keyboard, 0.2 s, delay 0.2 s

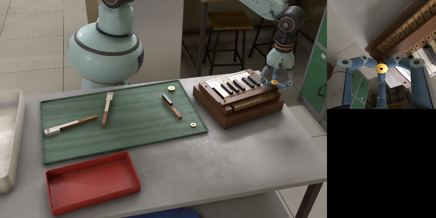R 408 728 1047, 0 100 0, -70 0 72, 21, tips 0 -20 131, 16 9 132, -16 9 132. Base. Camera 818, 1 63 78, 100 -1 0

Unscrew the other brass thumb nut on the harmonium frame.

> x1 thumb 0 -2 1 index 5 2 2 middle -5 2 2
